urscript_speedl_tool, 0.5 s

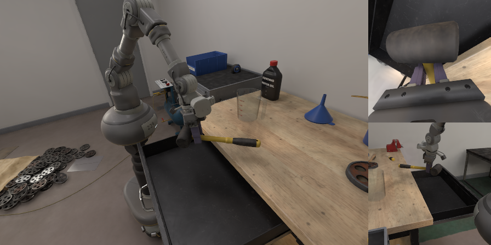R 6 442 596, 12 96 -25, 28 21 94, 24. Camera 1417, -6 51 86, 99 12 0

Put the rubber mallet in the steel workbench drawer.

speedl(in_tool([0.136, -0.007, 0.137, 0.12, 0.14, 0.66]), a=5)
rq_move(255)
